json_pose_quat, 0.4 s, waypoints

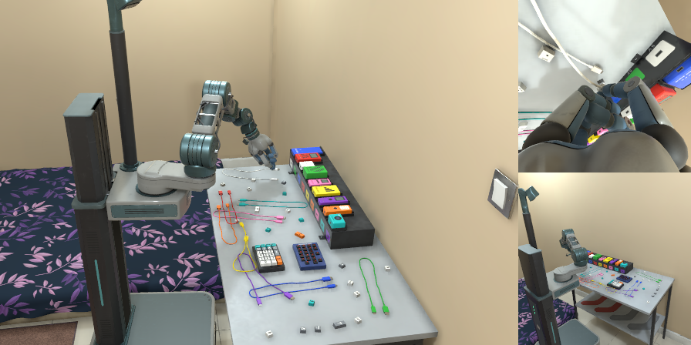R 514 354 73, 52 -8 -85, 84 -13 53, 0, tips 0 21 128, 9 0 153, 0 -19 96, -9 0 153. Base. Camera 322 -1707 1115, 6 89 -46, 100 -6 2
{"arm": {"position": [0.514, 0.354, 0.073], "rotation": [0.208, 0.730, 0.626, 0.178], "gripper": 0.000, "thumb": [0.000, 0.021, 0.128], "index": [0.009, 0.000, 0.153], "middle": [0.000, -0.019, 0.096], "ring": [-0.009, 0.000, 0.153]}, "base": [0.000, 0.000, 0.000]}

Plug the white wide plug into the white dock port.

{"arm": {"position": [0.515, 0.359, 0.063], "rotation": [0.215, 0.757, 0.594, 0.167], "thumb": [0.000, 0.027, 0.122], "index": [-0.008, 0.000, 0.141], "middle": [0.000, -0.023, 0.099], "ring": [0.007, 0.000, 0.141]}}
